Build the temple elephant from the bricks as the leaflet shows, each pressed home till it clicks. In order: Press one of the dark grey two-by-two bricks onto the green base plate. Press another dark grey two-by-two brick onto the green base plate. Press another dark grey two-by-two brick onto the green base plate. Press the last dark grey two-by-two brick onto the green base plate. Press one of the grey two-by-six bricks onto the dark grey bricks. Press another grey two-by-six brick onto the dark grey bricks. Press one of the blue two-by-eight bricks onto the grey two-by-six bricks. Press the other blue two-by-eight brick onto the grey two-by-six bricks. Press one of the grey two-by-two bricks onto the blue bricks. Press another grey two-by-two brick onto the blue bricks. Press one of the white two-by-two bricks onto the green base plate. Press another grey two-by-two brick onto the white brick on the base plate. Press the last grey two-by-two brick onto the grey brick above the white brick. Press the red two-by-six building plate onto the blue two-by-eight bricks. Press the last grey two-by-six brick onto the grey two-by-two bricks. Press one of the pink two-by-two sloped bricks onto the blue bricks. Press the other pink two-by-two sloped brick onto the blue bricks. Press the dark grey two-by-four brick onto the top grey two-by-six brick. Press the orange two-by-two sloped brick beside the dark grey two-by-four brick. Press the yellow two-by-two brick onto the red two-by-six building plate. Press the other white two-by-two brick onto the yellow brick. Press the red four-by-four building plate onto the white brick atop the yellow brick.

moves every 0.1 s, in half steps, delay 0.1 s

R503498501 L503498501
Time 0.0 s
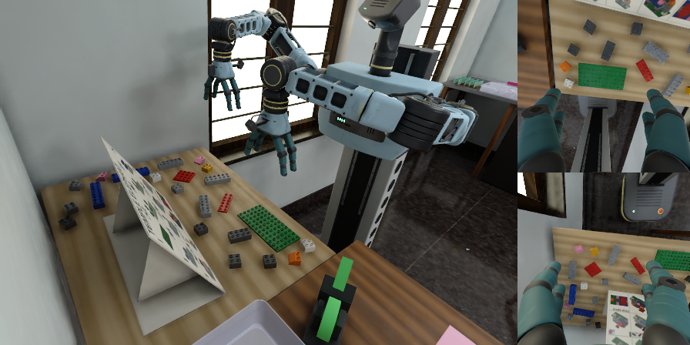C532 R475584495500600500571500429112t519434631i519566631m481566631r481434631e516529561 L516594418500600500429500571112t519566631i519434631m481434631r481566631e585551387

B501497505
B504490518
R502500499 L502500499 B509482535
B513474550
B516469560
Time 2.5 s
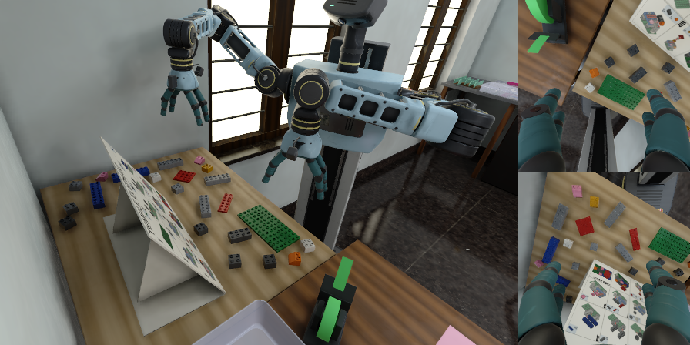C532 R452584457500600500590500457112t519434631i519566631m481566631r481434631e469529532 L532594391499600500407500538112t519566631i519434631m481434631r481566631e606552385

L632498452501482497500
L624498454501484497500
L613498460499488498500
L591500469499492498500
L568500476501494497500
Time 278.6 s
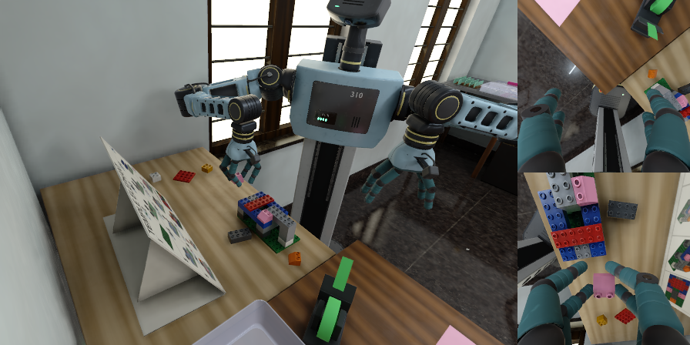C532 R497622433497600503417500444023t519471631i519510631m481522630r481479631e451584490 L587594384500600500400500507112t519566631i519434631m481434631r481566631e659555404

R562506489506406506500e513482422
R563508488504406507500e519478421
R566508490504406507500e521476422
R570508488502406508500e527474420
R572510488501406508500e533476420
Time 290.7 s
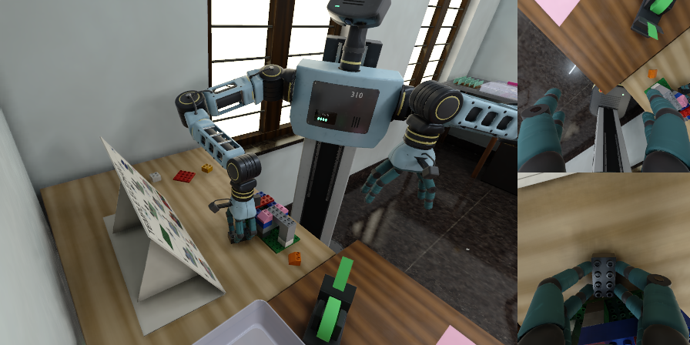C532 R499651407500600500460500592026t519479630i519521630m481521630r481479630e456584469 L587594384500600501400500507112t519566631i519434631m481434631r481566631e659555404

Rt500522491r500534482
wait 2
R501482502
R501464502500498500500
R503448501500486500500
R503440501500470500500
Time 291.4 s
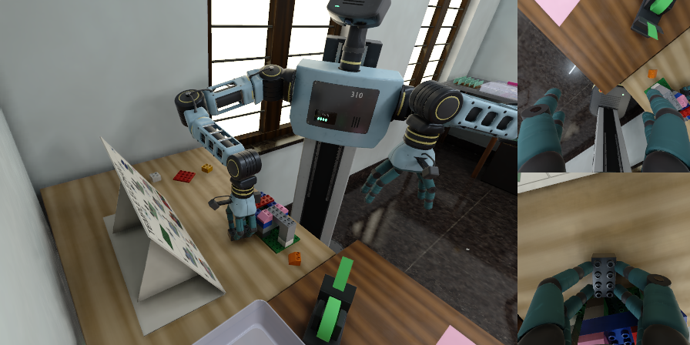C532 R499648407500600500459500591025t519480630i519521630m481521630r481480630e456583469 L587594384500600501400500507112t519566631i519434631m481434631r481566631e659555404

R505432503501448502500
R509426503501428502500
R514426504501416502500
R519430507502412499500
R524436509503412501500
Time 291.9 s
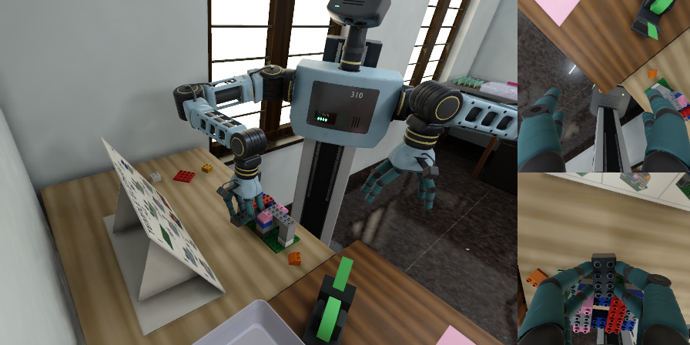C532 R501634407499600500427500568025t519480630i519521630m481521630r481480630e455578468 L587594384500600501400500507112t519566631i519434631m481434631r481566631e659555404

R530442509501410502500
R542454512501410502500
R549466516501410502500
R559480519500410500500
R565492519500410500500
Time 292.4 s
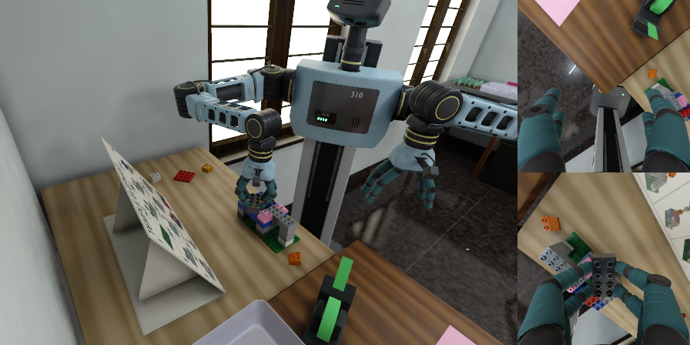C532 R509622409498600500400498499025t519480630i519521630m481521630r481480630e456574464 L587594384500600501400500507112t519566631i519434631m481434631r481566631e659555404

R569502520502414499500
R569510520501420502500
R558520517500436500500
R542528514500454500500
R522530510500474500500
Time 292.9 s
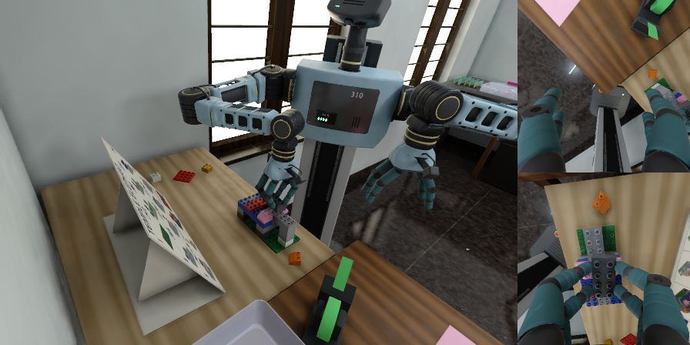C532 R523624413498600499418497443025t519480630i519521630m481521630r481480630e461575457 L587594384500600501400500507112t519566631i519434631m481434631r481566631e659555404

R508528506
hold
R501508502
hold
hold
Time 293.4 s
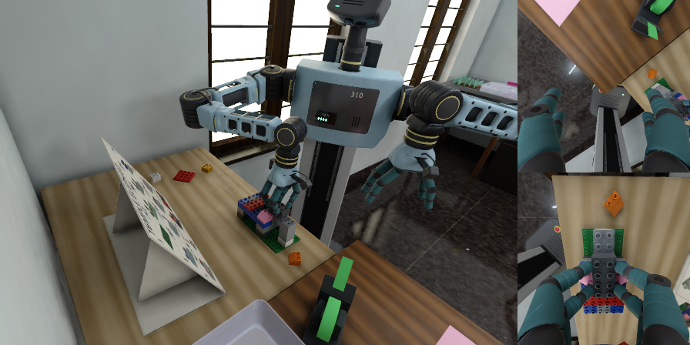C532 R525628413498600499423497437025t519480630i519521630m481521630r481480630e462578455 L587594384500600501400500507112t519566631i519434631m481434631r481566631e659555404

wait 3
R498502501501500497500
R498504501
R498506501
R501506502
R501504502
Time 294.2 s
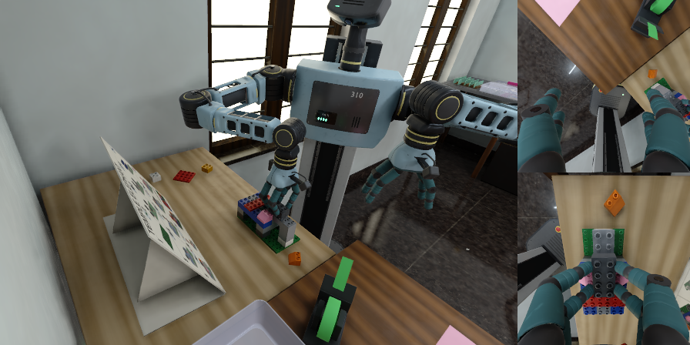C532 R525629413499600499423499437025t519480630i519521630m481521630r481480630e462578456 L587594384500600501400500507112t519566631i519434631m481434631r481566631e659555404

R501504502
hold
hold
R501506502
R501512502t500521491i500465480
R501518502
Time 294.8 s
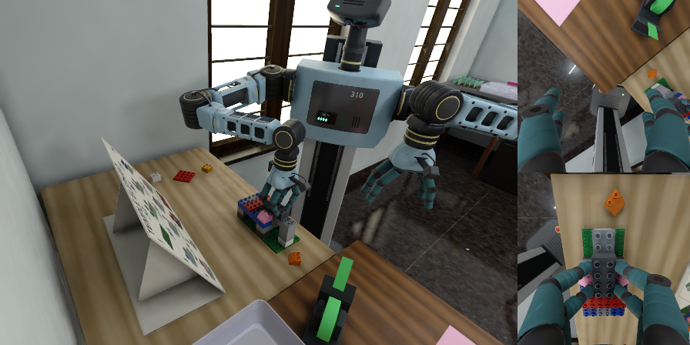C532 R525630413499600499423499437025t519480630i519521630m481521630r481480630e462578456 L587594384500600501400500507112t519566631i519434631m481434631r481566631e659555404

R501522502
R501526502t500522491i500466482m500466482
R501528502
hold
hold
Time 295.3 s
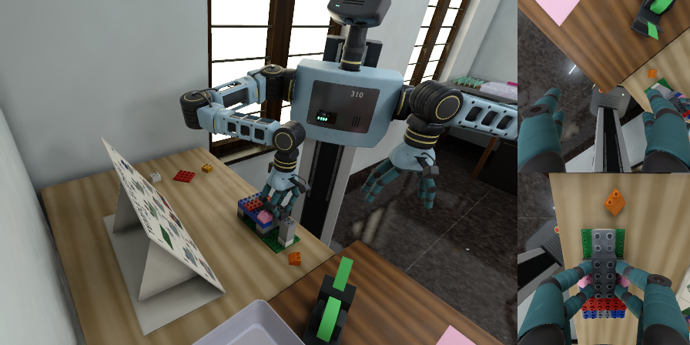C532 R525631413499600499423498437025t519480630i519521630m481521630r481480630e462579456 L587594384500600500400500507112t519566631i519434631m481434631r481566631e659555404

hold
R498512501t500516494i500473488m500473488r500526488
R499500503t500506498i500490497m500490497r500509497
R501498502t500499500i500501500m500501500r500499500
R501496502t500497500i500503500m500503500r500497500
R501482502t500496500i500505500m500505500r500496500
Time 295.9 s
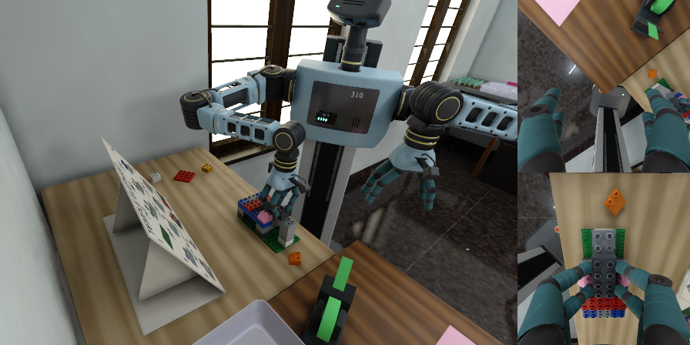C532 R525631413499600499423499437027t519479630i519522630m481522630r481479630e462579456 L587594383500600501400500507112t519566631i519434631m481434631r481566631e659555404

R498466501t500493501i500507501m500507501r500493501
R493448490498498501500t500493501r500493501
R482444476500494500500
R463452451500492500500
R448470428502490499500
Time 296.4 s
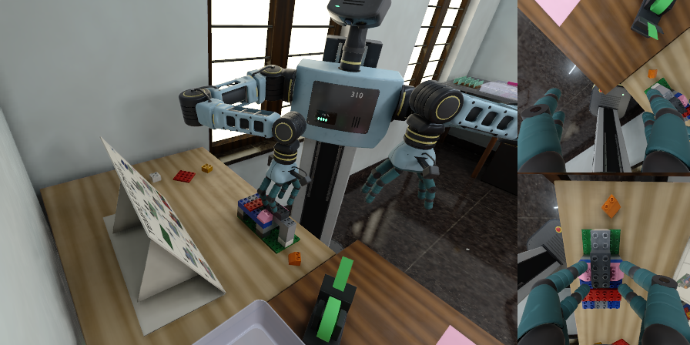C532 R524623411499600499424498436043t519470631i519529631m481529631r481471631e462576456 L587594384500600500400500507112t519566631i519434631m481434631r481566631e659555404

R437492413501486497500m500501500
R436514411499486498500
R445538425500486500500
R459556444498490501500
R475562468498492501500
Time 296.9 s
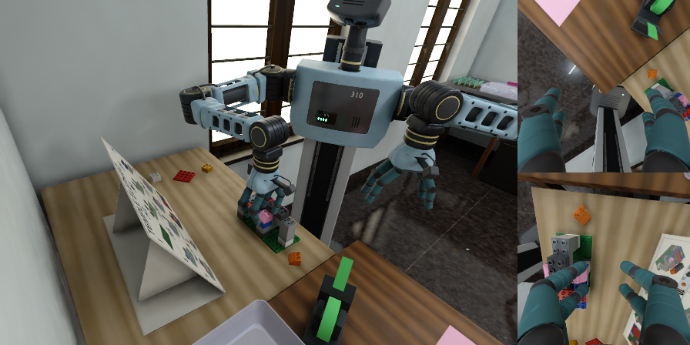C532 R512621396501600500429501430044t519470631i519530631m481530631r481470631e463574454 L587594384500600500400500507112t519566631i519434631m481434631r481566631e659555404

R487554485
R496536495
hold
hold
hold
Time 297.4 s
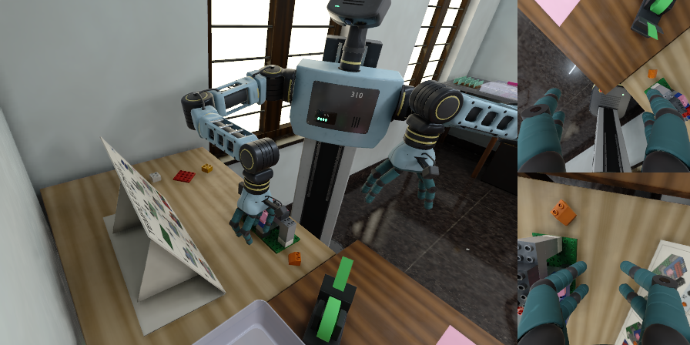C532 R508632389501600500432501426044t519470631i519530631m481530631r481470631e464578453 L587594384500600500400500507112t519566631i519434631m481434631r481566631e659555404

hold
R499496503e503490495 L501494502
R501482502e501478497 L501482502e497484499
R501464502e501462497 L501464502e497466499
R501446502e501450497 L501448502e497452499
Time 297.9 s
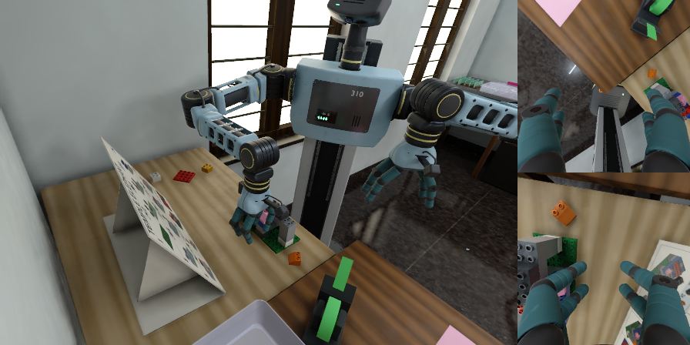C532 R508631389500600500432500426044t519470631i519530631m481530631r481470631e464576453 L587592384500600501400500507112t519566631i519434631m481434631r481566631e659554404

R501438502e501444497 L501438504e497446499
R501440502e501444497 L501440504e497444499
R501450502e503450497 L501450502e499448498
R501466502e503462497 L501466502e500460500
R501484502
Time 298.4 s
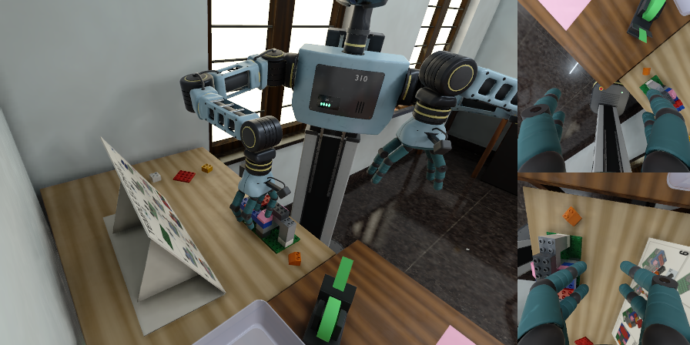C532 R508619389500600500432500426044t519470631i519530631m481530631r481470631e464565453 L587581384500600500400500507112t519566631i519434631m481434631r481566631e659543404

hold
hold
B499501500
B494506503
R501498504 B484517508
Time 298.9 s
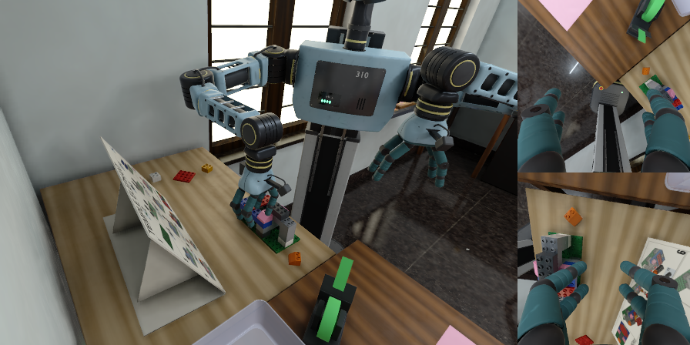C532 R508618389500600500432500426044t519470631i519530631m481530631r481470631e464562453 L587579384500600501400500507112t519566631i519434631m481434631r481566631e659540404

B474528513
B466535516
R512494505501498502500 B464538518
R501498502 B466536517
B473528513
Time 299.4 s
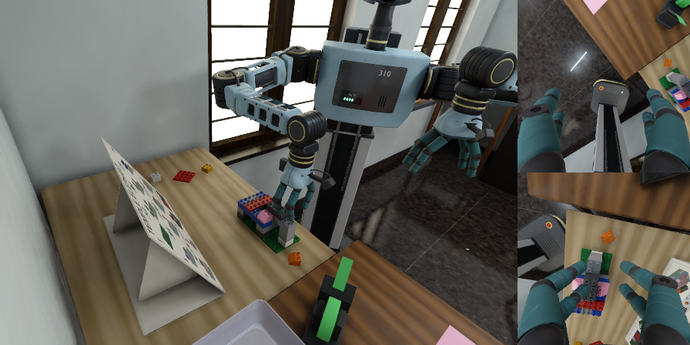C532 R535617398500600500437500422044t519470631i519530631m481530631r481470631e485562458 L615578397500600500400500501112t519566631i519434631m481434631r481566631e682540419

B482518508
hold
hold
hold
hold
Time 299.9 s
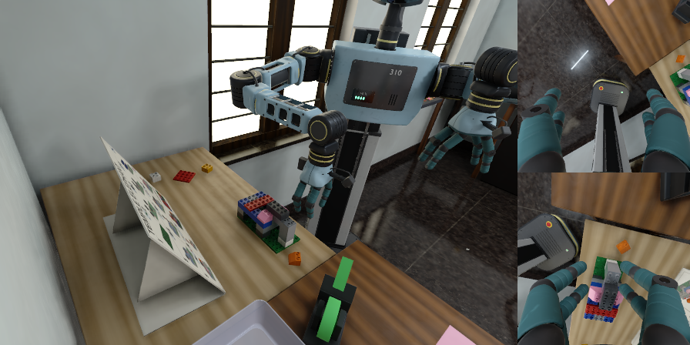C532 R544618401500600501439501421044t519470631i519530631m481530631r481470631e497562461 L624579401500600501400500499112t519566631i519434631m481434631r481566631e694540427

hold
hold
hold
hold
hold
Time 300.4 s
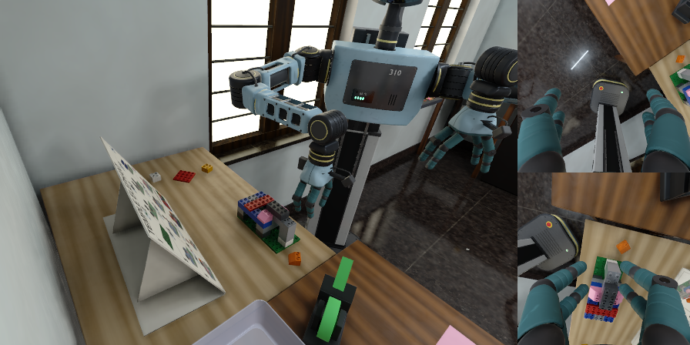C532 R544617401500600500439500421044t519470631i519530631m481530631r481470631e496562461 L624579401500600500400500499112t519566631i519434631m481434631r481566631e694540427

hold
hold
R496506493504494507500
R490516480511486515500
R485530467519472532500
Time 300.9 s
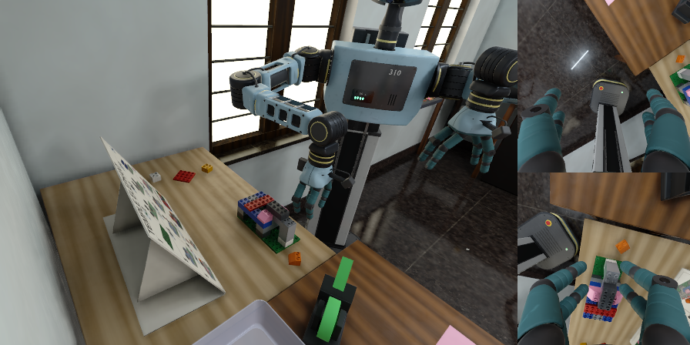C532 R544618401499600501439500420044t519470631i519530631m481530631r481470631e497562460 L624579401500600500400500499112t519566631i519434631m481434631r481566631e694540427

R483538459525460547500
R483544459527450559500
R483546461525446566500
R485552467518444570500
R487556473514446569500
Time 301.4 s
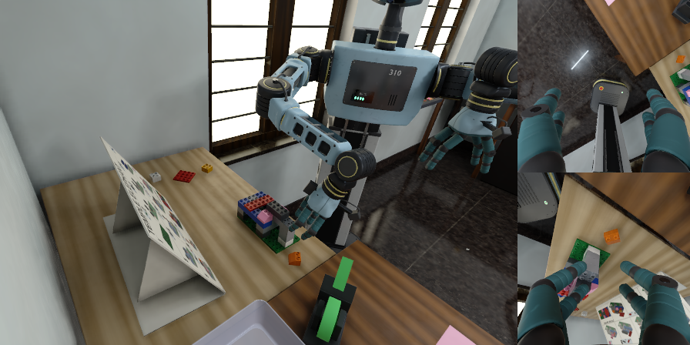C532 R539628392459590514469501405044t519470631i519530631m481530631r481470631e516562447 L624579401500600501400500499112t519566631i519434631m481434631r481566631e694540427

R492554482507456556500
R496550489503468541500
R499542496499480523500
R498534501
R499520503
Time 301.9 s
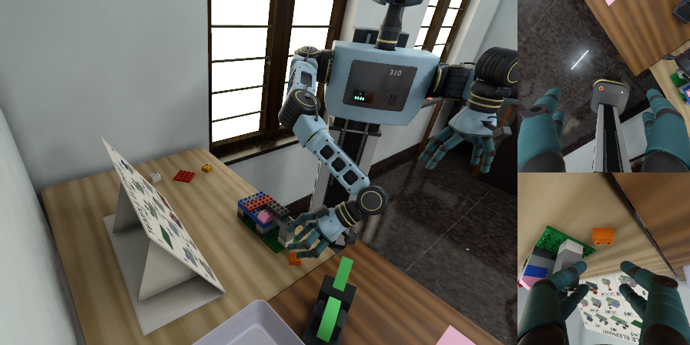C532 R537638388429570504495500400044t519470631i519530631m481530631r481470631e534568442 L624579401500600501400500499112t519566631i519434631m481434631r481566631e694540427

hold
hold
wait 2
R498512501t500502500i500496499m500496499r500504499
R496526499t500507499i500488498m500488498r500512498
R496536501t500503500i500494499m500494499r500505499
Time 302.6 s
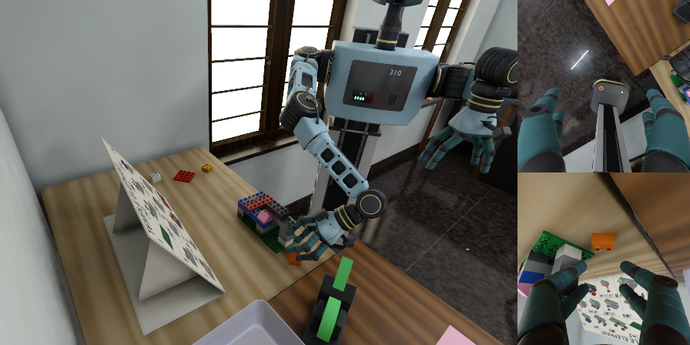C532 R537641388428570503496500400043t519470631i519530631m481530631r481470631e535570442 L624579401500600501400500499112t519566631i519434631m481434631r481566631e694540427

R498536501499500503500t500499501i500502501m500502501r500498501
R499530503
R499520503i500505501
R499510503
R499504503499500498500m500501500
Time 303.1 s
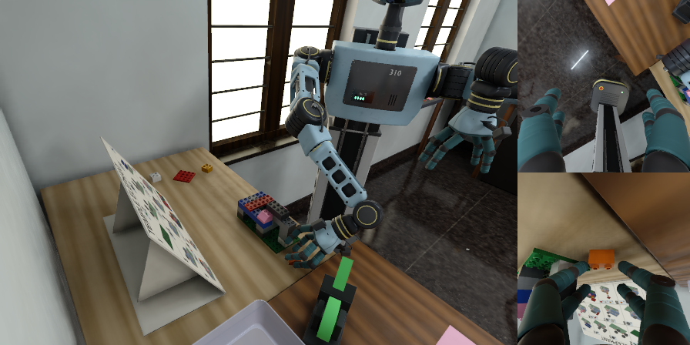C532 R536648387427569503495500400040t519471631i519527631m481528631r481472631e540575443 L624579401500600501400500499112t519566631i519434631m481434631r481566631e694540427

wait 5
R499498504
hold
hold
hold
R499498503t500512500i500488500m500488500r500512500
hold
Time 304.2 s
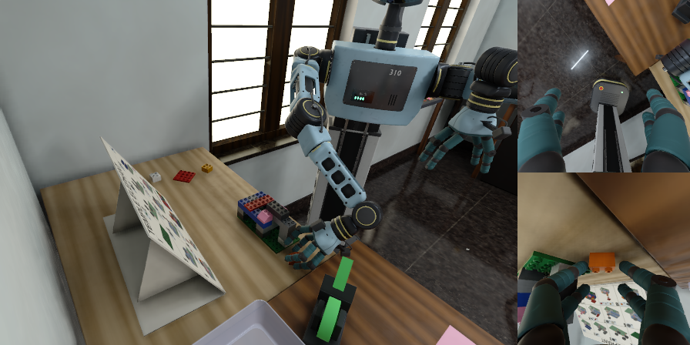C532 R536649387428569503495500400041t519471631i519528631m481529631r481472631e539575443 L624579401500600501400500499112t519566631i519434631m481434631r481566631e694540427

Rt500512500i500487500m500487500r500512500
Rt500506497i500490496m500492497r500508497
Rt500515493i500475489m500481491r500519491
Rt500523488i500463479m500471482r500529482
Rt500524488
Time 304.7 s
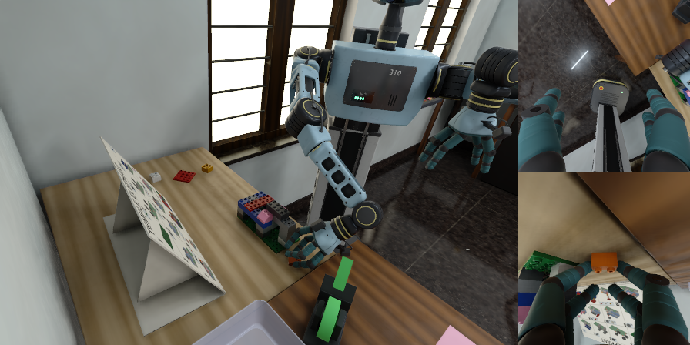C532 R536649387428569503495500400026t519479631i519522632m481512629r481488629e539575443 L624579401500600501400500499112t519566631i519434631m481434631r481566631e694540427

Rt500526488i500461478m500480487r500521487
Rm500480488r500520488
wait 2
R499478503
R499458504500504500500
R500438506500518500500
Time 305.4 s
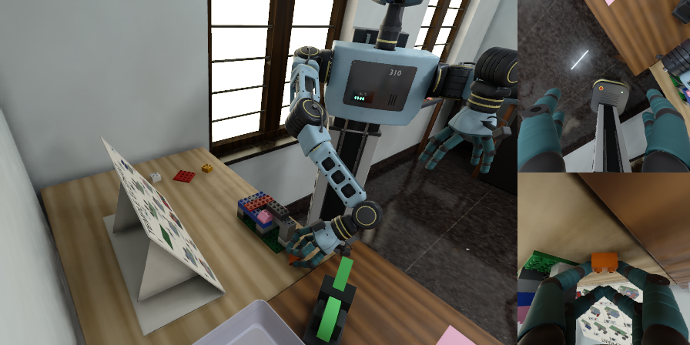C532 R536648387428569503495500400024t519481630i519521631m481505626r481495626e539574443 L624579401500600501400500499112t519566631i519434631m481434631r481566631e694540427

R501428510500536500500
R504418526500558500500
R509414541500576500500
R512420557501588502500e523474493
R515432567501594502500e515458489
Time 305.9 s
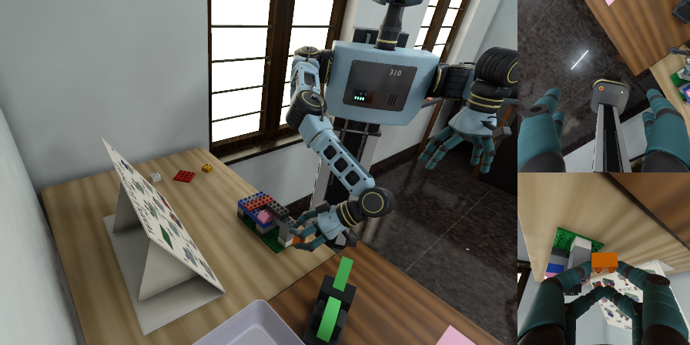C532 R537632391433570524465499406024t519481630i519521631m481505626r481495626e539568441 L624579401500600501400500499112t519566631i519434631m481434631r481566631e694540427

R514444571503596501500e499444492
R514452571501598502500e475442495
R512456570500600500500e444452501
R510460570500600500500e415462510
R507460569502598499500e393468526
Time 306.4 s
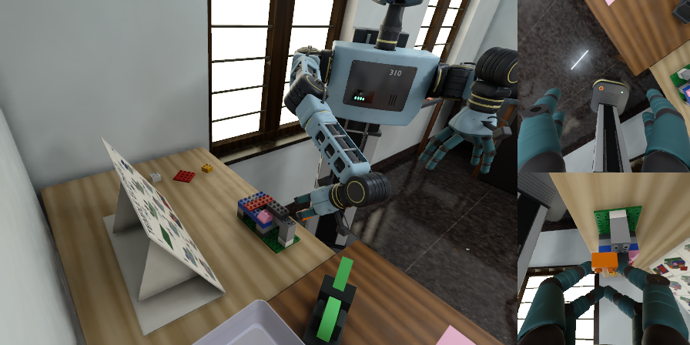C532 R542620406464570562412499452024t519481630i519521631m481505626r481495626e535557440 L624579401500600501400500499112t519566631i519434631m481434631r481566631e694540427

R506456565502598499500e381470536
R502450558502598499500e380472551
R500442546502600499500e380472563
R492434528502600499500e390470571
R486432509504600499500t500525489i500460477e404476575
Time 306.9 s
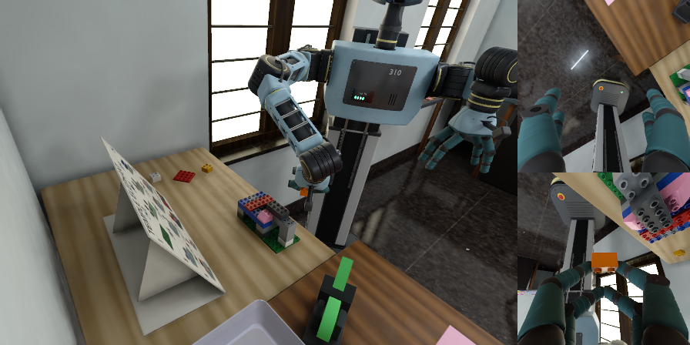C532 R544610419515570570403499523024t519481630i519521631m481505626r481495626e509549449 L624579401500600501400500499112t519566631i519434631m481434631r481566631e694540427

R481432487504598499500e421478573
R479438473504598499500e433480572
R476444464502598499500
R473452456501596497500
R472468450499596498500
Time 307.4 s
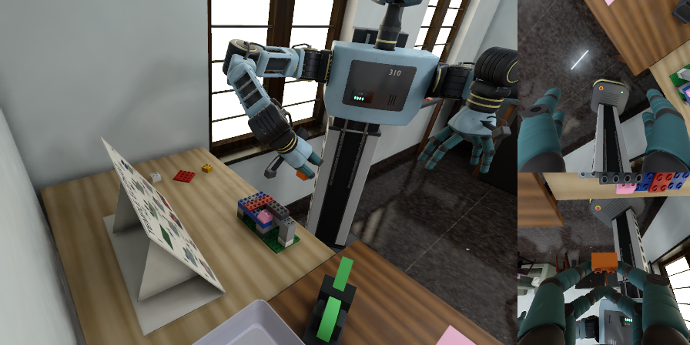C532 R541596416559569541444498583024t519481630i519521631m481505626r481495626e491543466 L624579401500600501400500499112t519566631i519434631m481434631r481566631e694540427

R472490446500596500500
R477524453500596500500
R482554464500596500500
R486580477500596500500e469518575
R492594488500596500500
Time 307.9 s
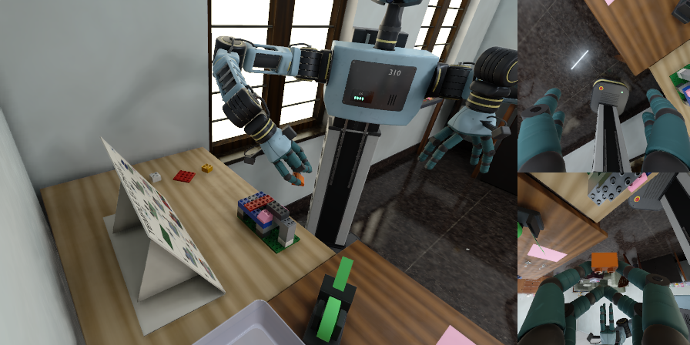C532 R536597404572569491514498599024t519481630i519521631m481505626r481495626e482545483 L624579401500600501400500499112t519566631i519434631m481434631r481566631e694540427

R497602497500590500500e482524554
R501600502498580501500e488528535
R505586503497558499500e495524512
R508568504497536499500e499520498
R506552505498518501500e501516489
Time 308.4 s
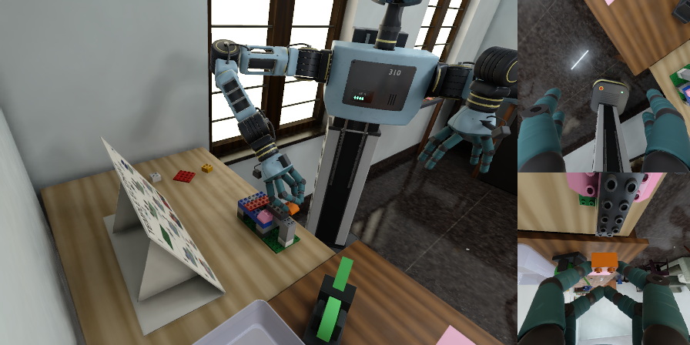C532 R534616401554570453568497573024t519481630i519521631m481505626r481495626e478550493 L624579401500600501400500499112t519566631i519434631m481434631r481566631e694540427

R504538505t499524490
R501520504
hold
hold
hold
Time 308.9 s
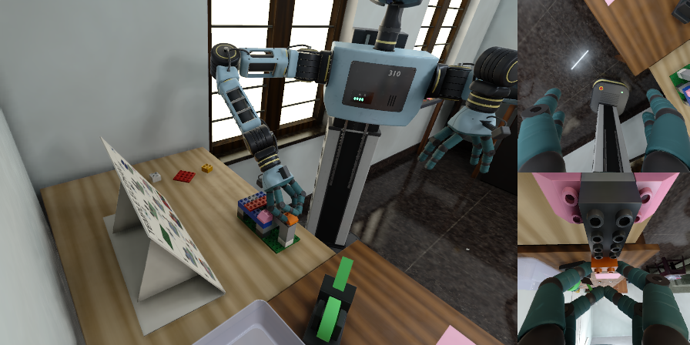C532 R534625401548569446576497565025t518480630i519521631m481505626r481495626e478552492 L624579401500600501400500499112t519566631i519434631m481434631r481566631e694540427

R503500501
hold
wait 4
R503498501
R504498501
hold
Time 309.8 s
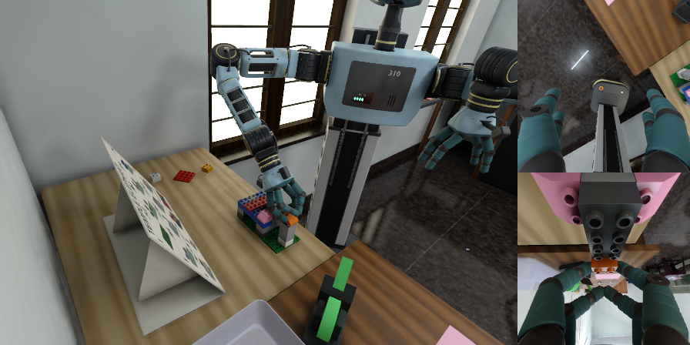C532 R534626401548569446576498565025t518480630i519521631m481505626r481495626e478552492 L624579401500600501400500499112t519566631i519434631m481434631r481566631e694540427

hold
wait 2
Rt501524490i500460476
hold
hold
R498500507501500497500
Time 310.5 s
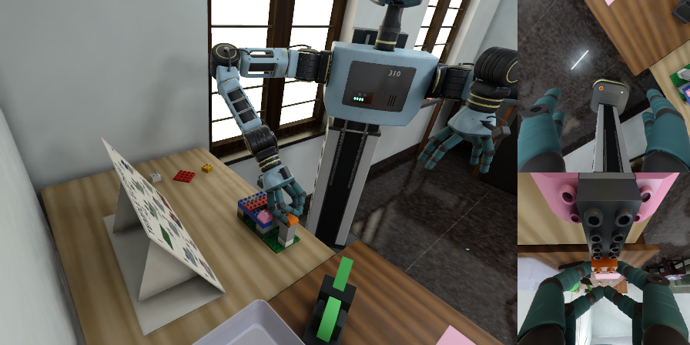C532 R534626401548569446576498565025t519480630i519521631m481505626r481495626e479552492 L624579401500600501400500499112t519566631i519434631m481434631r481566631e694540427

R497500509
R495500510
hold
R499502504502500499500
hold
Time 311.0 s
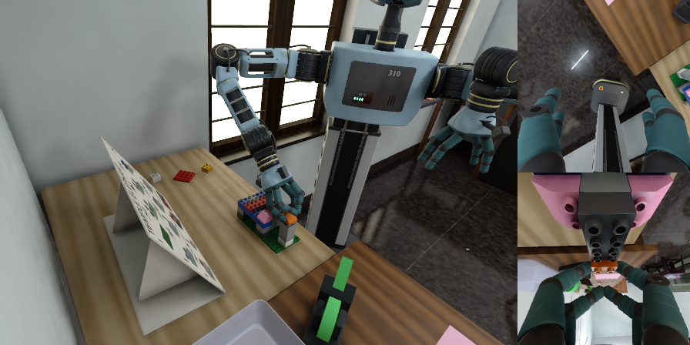C532 R534626402549569446576496565025t519480630i519521631m481505626r481495626e478552493 L624579401500600501400500499112t519566631i519434631m481434631r481566631e694540427

R503504501
R503504501
R503504501
R501504502
hold
